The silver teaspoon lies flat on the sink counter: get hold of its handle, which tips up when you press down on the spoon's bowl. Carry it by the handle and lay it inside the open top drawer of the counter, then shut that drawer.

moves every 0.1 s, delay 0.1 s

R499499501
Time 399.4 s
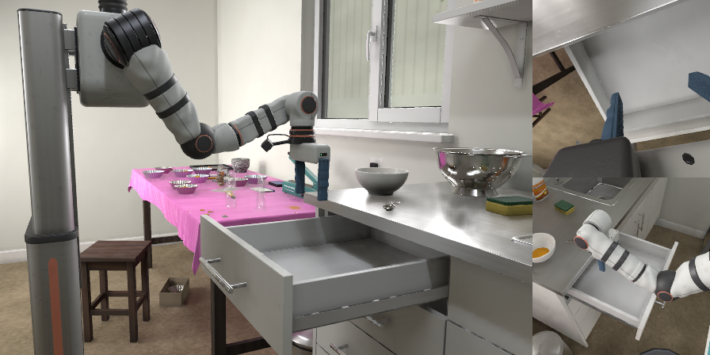C508 R522547520500600500541500409096e460513506

R502498500500499498500
R506495498500498494500
R512491496501496490500
R518486496502495487491
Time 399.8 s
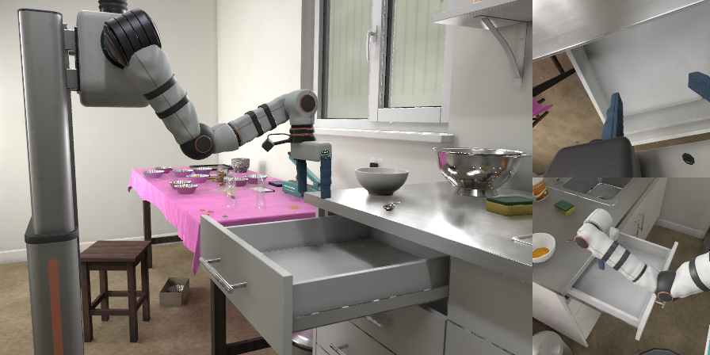C508 R526545519508600501545497411096e460514505

R525482495502493486500
R530479494503490485472
R535478494503488486500
R538478495503486489476
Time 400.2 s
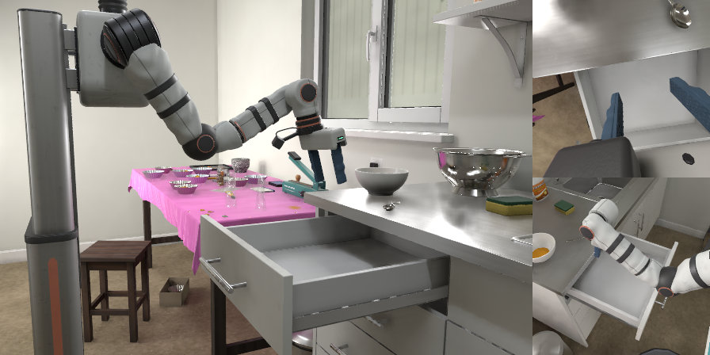C508 R537538517526596507554492416068e462514502

R541479495504484491500
R542481495505483493474
R541481495505483494500
R540481495506483494494
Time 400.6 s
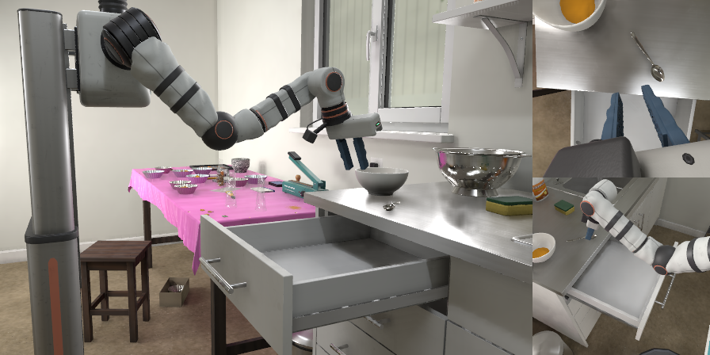C508 R555530515533592520572489432027e474507495

R536482495507484494500
R531483494506485495500
R524486495505488495500
R515490496504493496500
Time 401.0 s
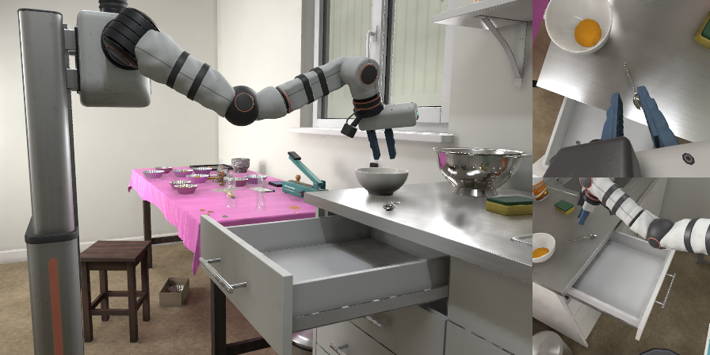C508 R572522512531587538587490452026e488490489

R507493498503496497500
R502496500
hold
hold
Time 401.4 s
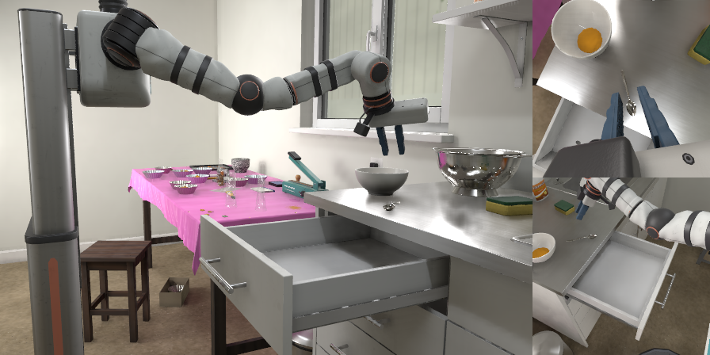C508 R574521511532585541588489455026e489487489

hold
hold
R497499501
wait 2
R498499501
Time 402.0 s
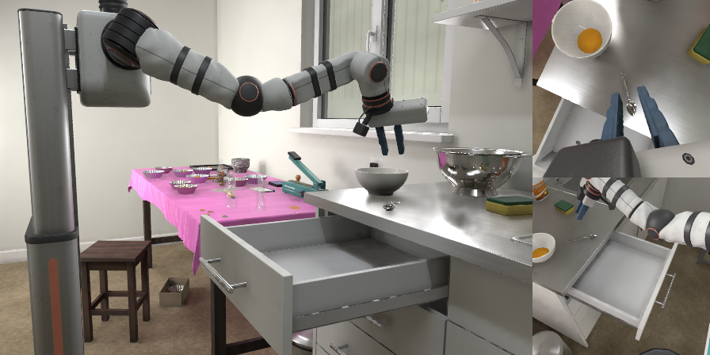C508 R574521511532585541588489455026e489488488

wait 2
R498501500
R498508500e501507500
R499516500e501515500
R499522501e500520500
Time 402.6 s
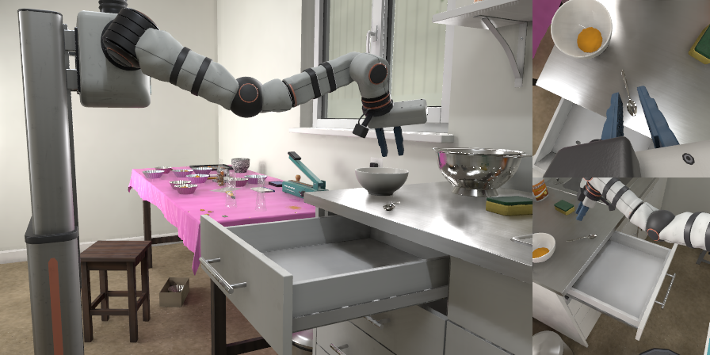C508 R574523511532585541588489455026e489492488

R499523501e500520500
R498520501e500519500
R498517501e501518500
R498517500e501518500
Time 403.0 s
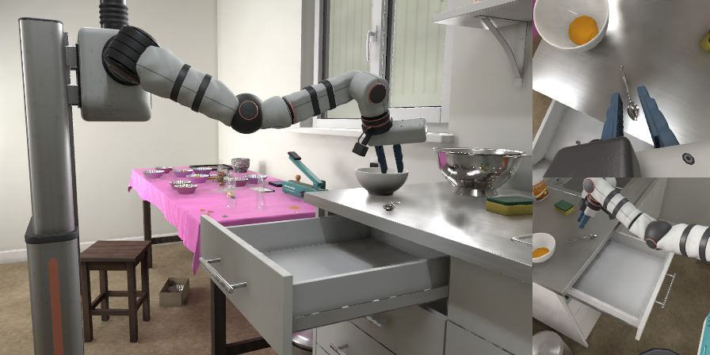C508 R574532512532585541588489455026e489498488

R498518500e501518500
R499517500e501517500
R499512501e502516500
Re502510500
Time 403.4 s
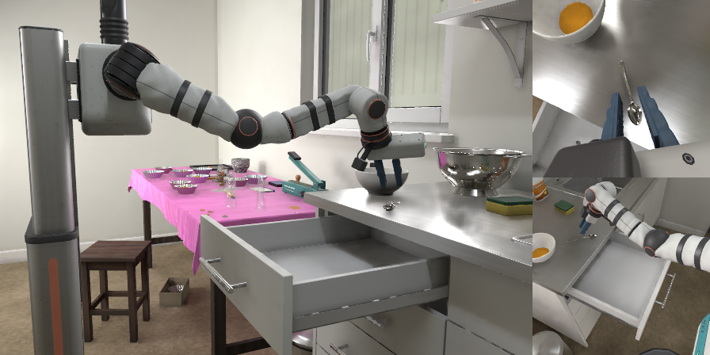C508 R574541512532585541588489455026e489507488

hold
hold
hold
R498500500
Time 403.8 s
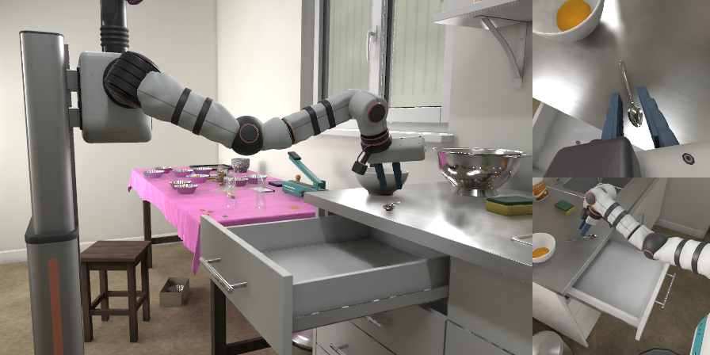C508 R574542512532585541588489455026e489509489

R499501501
R503507506501500500500
R507513511502500499500
R507515510
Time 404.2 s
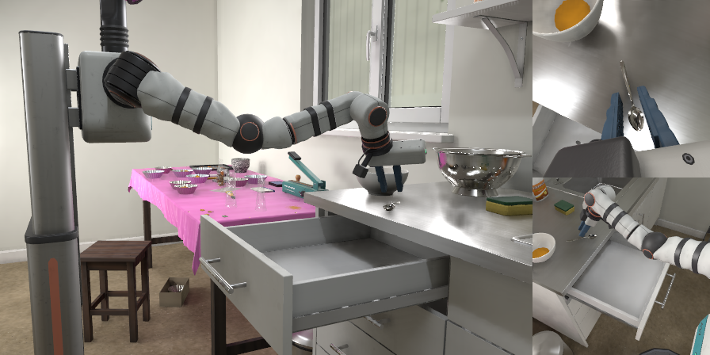C508 R576545514532584543588489455026e490507490

R505514507501500499500
R503512505
R501511504
R500506502
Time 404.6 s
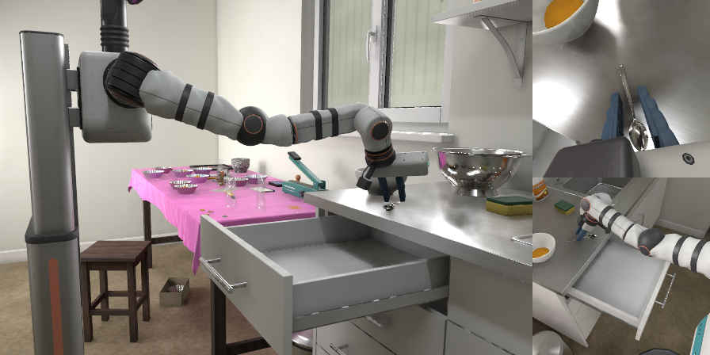C508 R578550516532584544589490455026e491504492

R499501501
hold
R498499500500500500474
hold
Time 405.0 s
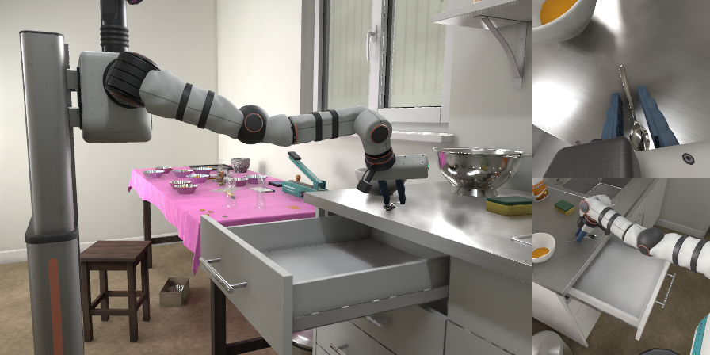C508 R578552516533584544588489455026e491503493

hold
hold
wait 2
R498498501
R498493501500501499500
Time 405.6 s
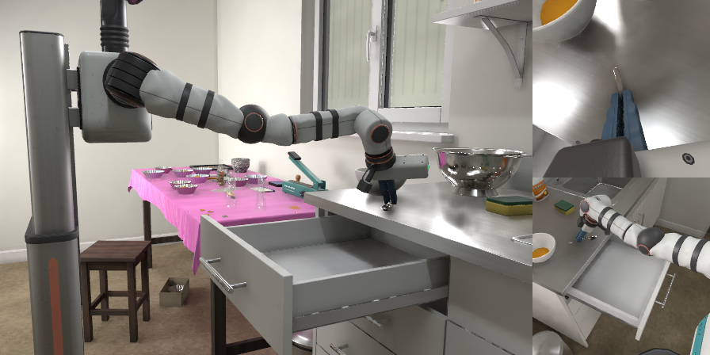C508 R578551516533584544588489455005e491503493

R498487500500502499500
R496482500500503499500
R496480500501504499500
R496483500501504499500
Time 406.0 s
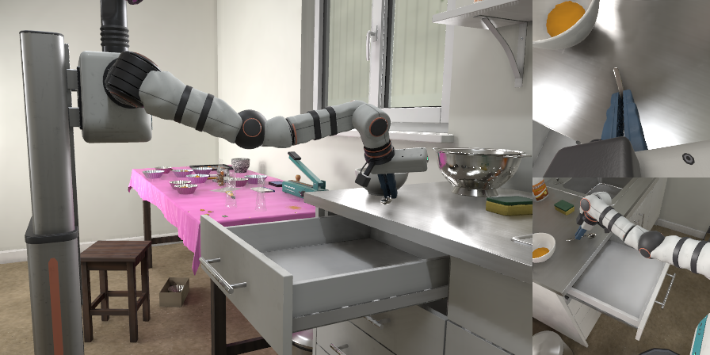C508 R577546516536583542586488451005e489508492

R496488500500503499500
R497493500500502499500
hold
hold
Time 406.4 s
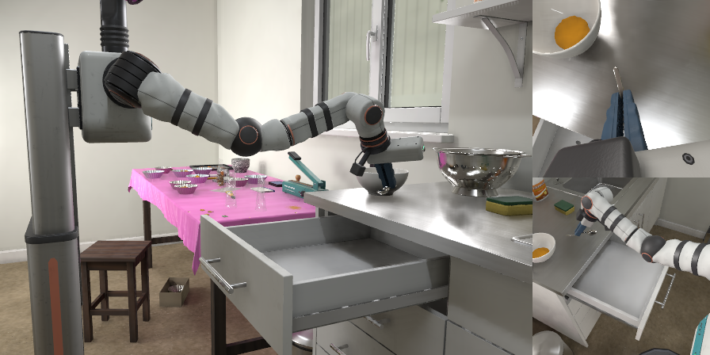C508 R577541516539582541584487447005e488510491

hold
R491495497500503500500
R481492492500507501500
R469493486500510501500
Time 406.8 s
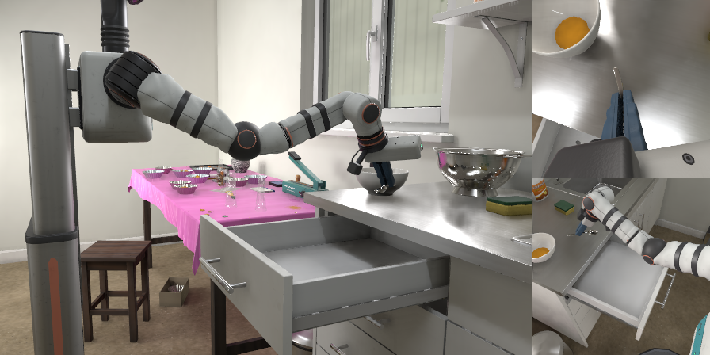C508 R573540514541582539581487443005e486516489

R460495482501512502500
R454501480501512502500
R452507480500511503500
R452513481500511503500
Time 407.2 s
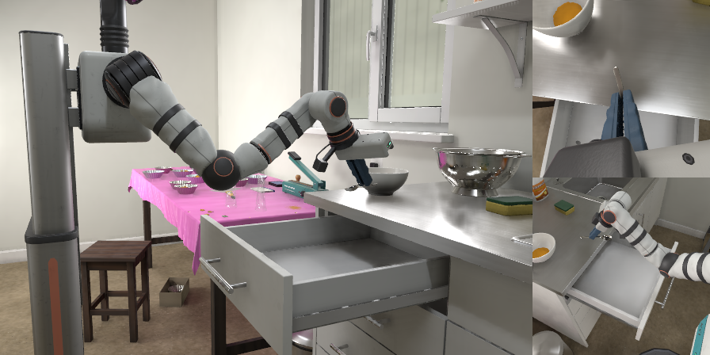C508 R555540505547583531568488428005e472530476

R454518482501511503500
R458527484502510503500
R464535485502510503500
R477543488502510503500
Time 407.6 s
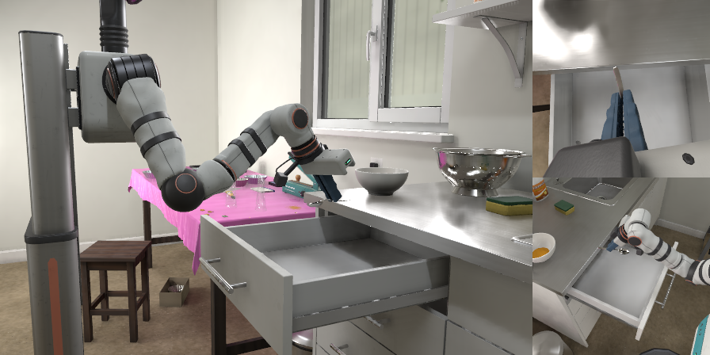C508 R537551497549583525556492417005e455536459

R489549492502510503500
R498551495503509503500
R504549497503508502500
R506541498502506501500
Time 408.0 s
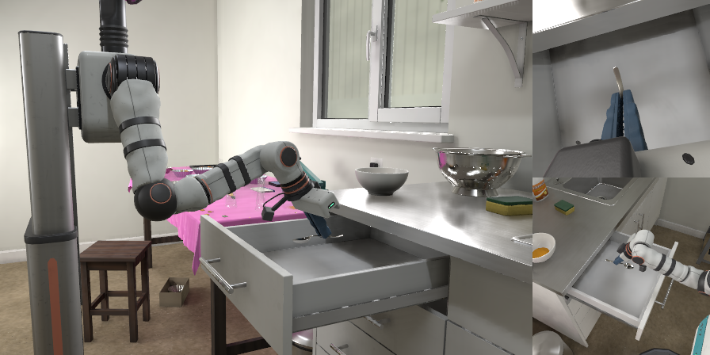C508 R535572495548585522544498410005e446540462

R506531500501505500500
R503522501
R501517501
R500514500500501499500
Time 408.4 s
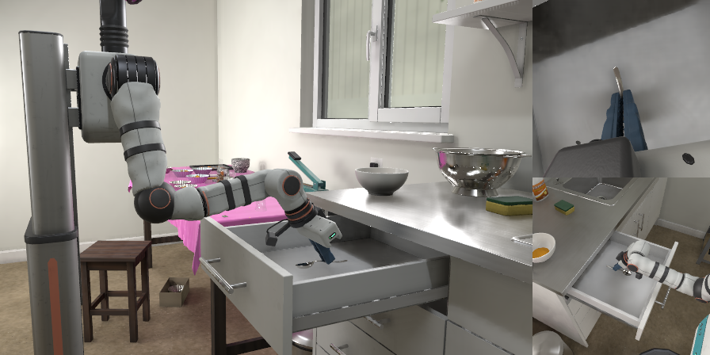C508 R537583494549585521541500409005e445542466

R500512500
R499507501
R499502501
hold
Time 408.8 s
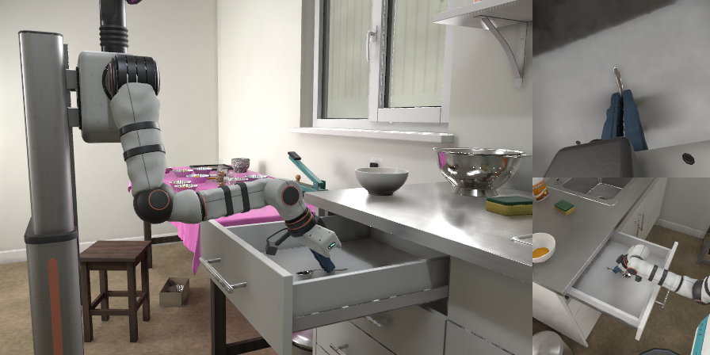C508 R537587494550584521540499408005e444543468

hold
R499501501500500501520
hold
R500500500500500500500
R500500500
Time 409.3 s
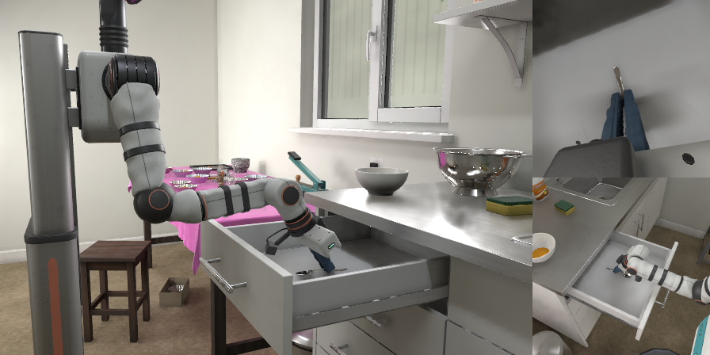C508 R537587494549584521540500408024e444543468

hold
hold
R500494501
R500484501500501500500
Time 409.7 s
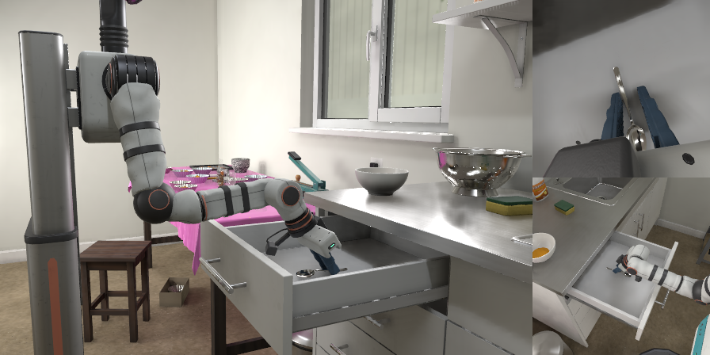C508 R537587494549584521540500408026e444543468

R497472498497503499500
R491464492493506498500
R485463485490509497500
R481468479488511497500
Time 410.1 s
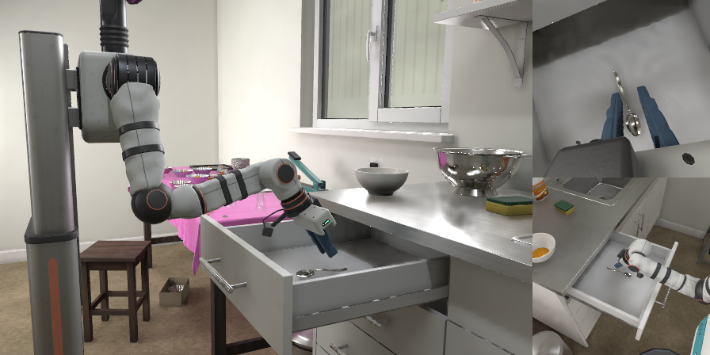C508 R535574492552584512534492406026e443542466

R478474476487512497500
R476479474486513497500
R474481471486513497500
R472482470486513497500
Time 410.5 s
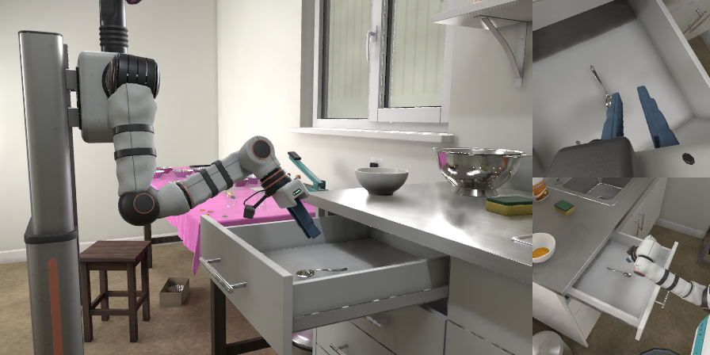C508 R523562479557580482512470405026e434544469

R470484470486513497500
R468485469486514497500
R464486468486514497500
R460487468486514497500
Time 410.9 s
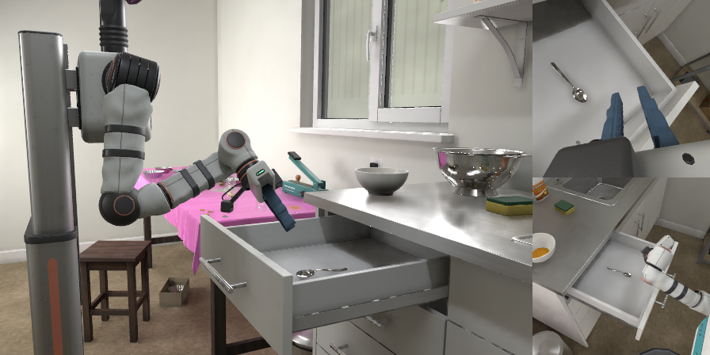C508 R509555465555571456492452413026e422544470

R456491468487514497500
R453496470489512497500
R454506475493509497500
R458518481499506497500
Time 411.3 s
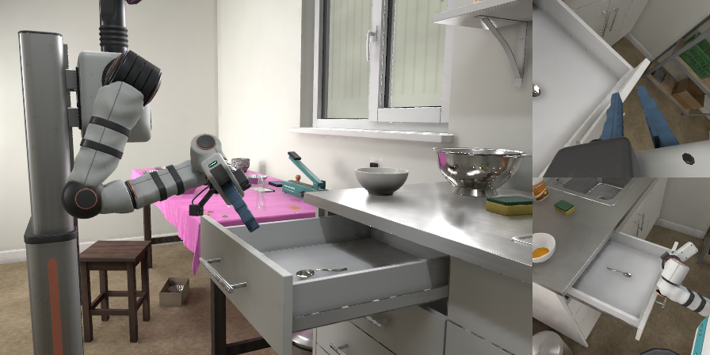C508 R490554452549560437475441424026e403537465

R467529490504502498500
R479535500509497498500
R493533509512495497500
R506523515513493496500
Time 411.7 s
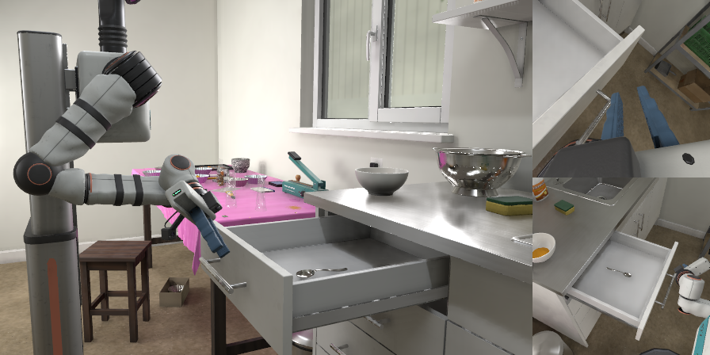C508 R480566450552564443473449418026e391526459

R516513517512492496500
R522506516509493496500
R530501516507493496500
R538499519507492495500
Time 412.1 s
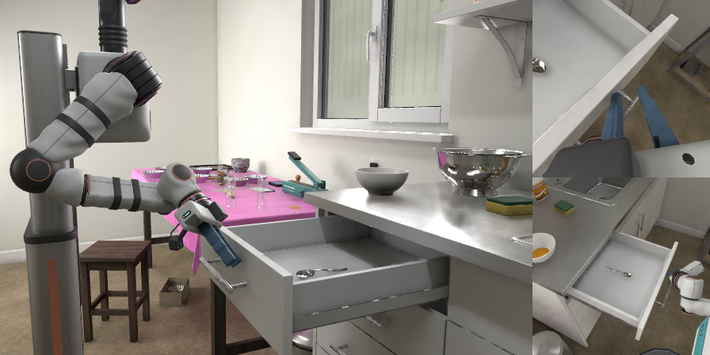C508 R489571456562568461480466408026e395526452

R546499523506492493500
R549498524505492492500
R548498524504491492500
R546498523504491492500
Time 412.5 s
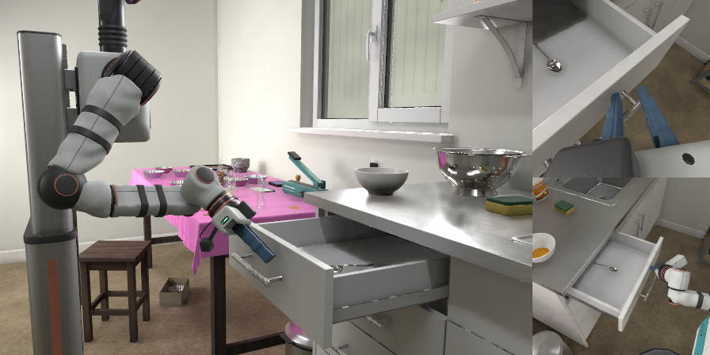C508 R509571466573564475489475404026e408534453

R545498522504491492500
R546498522503491492500
R546499523502491492500
R546499523502491492500
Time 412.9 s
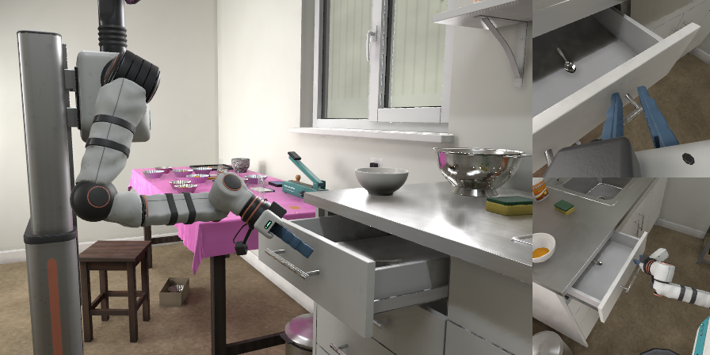C508 R526571474582556487498481402026e418539457

R545500522503491493500
R545500522503491493500
R544500521502492493500
R543500520502492493500
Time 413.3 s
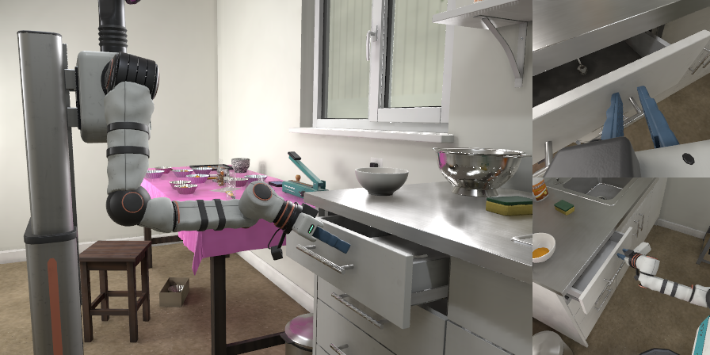C508 R549571484589546503511485402026e436543466

R540500519502493493500
R534500517501493494500
R526500514501494496500
R517500510501496497500
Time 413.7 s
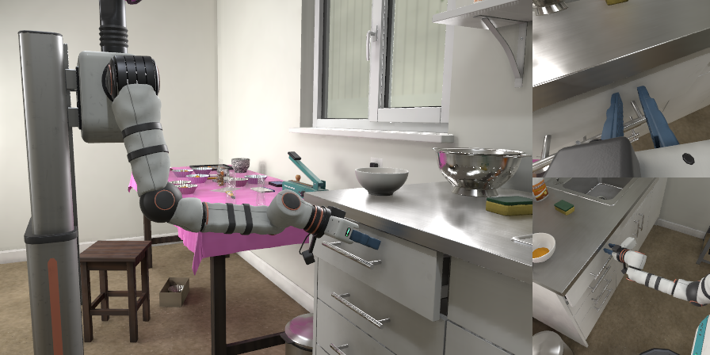C508 R564571491592538514520486403026e448543473

R511500507500498498500
R509500506500499498500
R507499504
hold
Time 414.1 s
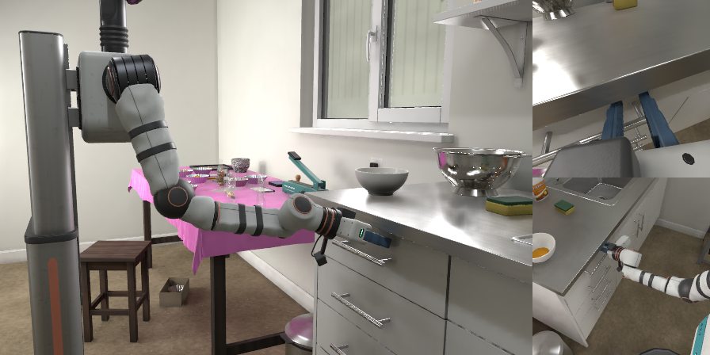C508 R569570494592535516522486403026e453542476

hold
R499500501
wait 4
R500500500
hold
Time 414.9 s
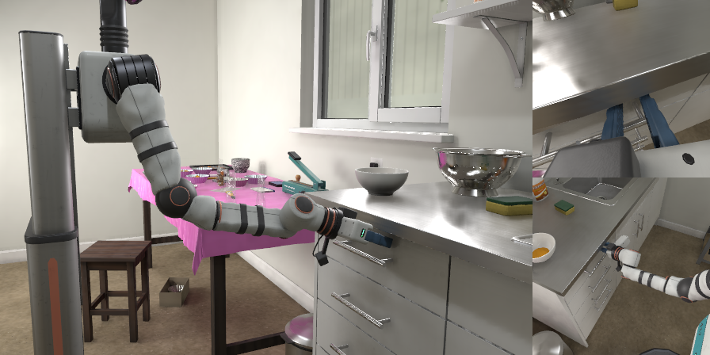C508 R569571494592535516522486403026e453542476

hold
R491497497
R481495492499501500500
R470492487498501501500
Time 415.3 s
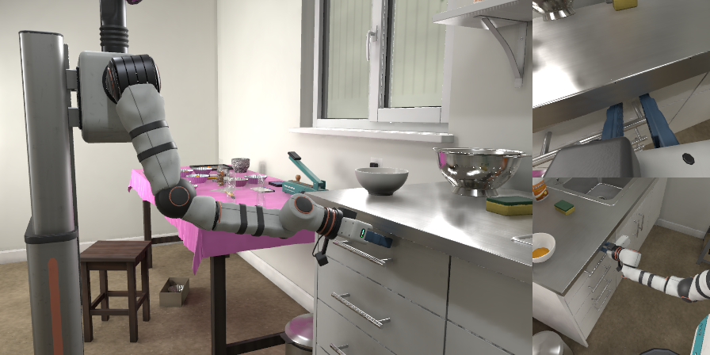C508 R568570493592535516522486403026e451542475

R463489484497501500540
R462488483497502500540
R465488485498502500540
R473490489498500499540
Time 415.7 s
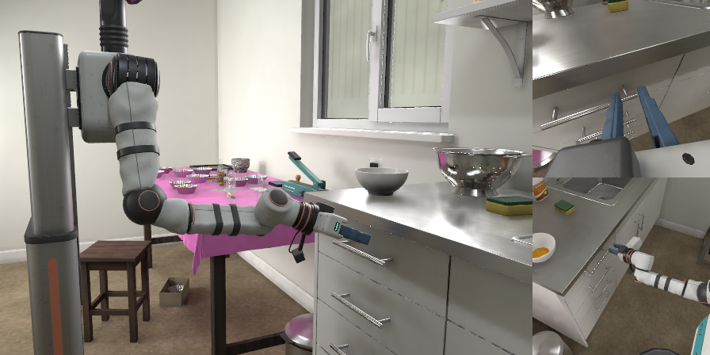C508 R551566485592537512519482403031e435541460

R482493493499500499540
R492497497500500500531
hold
R500500501
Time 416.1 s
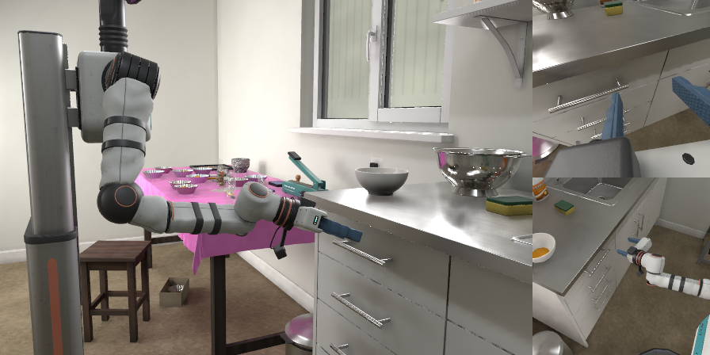C508 R544563482593536511519481404086e431539455

hold
hold
hold
hold
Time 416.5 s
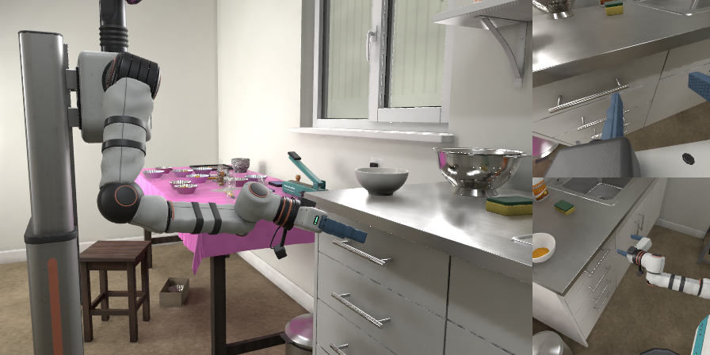C508 R545563482593536511519481404096e431539455

hold
hold
hold
hold
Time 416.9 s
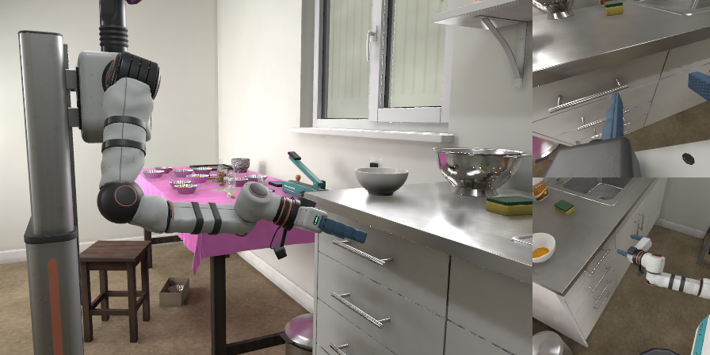C508 R545563482593536511519481404096e431539455

done
